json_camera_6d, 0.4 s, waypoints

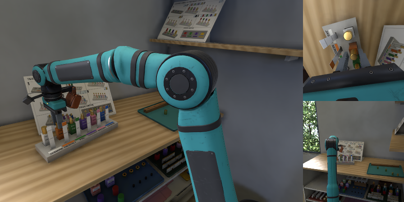R -414 102 703, -6 92 38, -79 -28 54, 32. Camera 488, 5 -92 -38
{"arm": {"position": [-0.414, 0.102, 0.703], "rotation": [-0.608, 0.273, -0.745, -0.792, -0.277, 0.545], "gripper": 0.032}}

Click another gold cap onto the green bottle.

{"arm": {"position": [-0.406, 0.056, 0.689], "rotation": [-0.609, 0.277, -0.743, -0.792, -0.276, 0.545], "gripper": 0.032}}
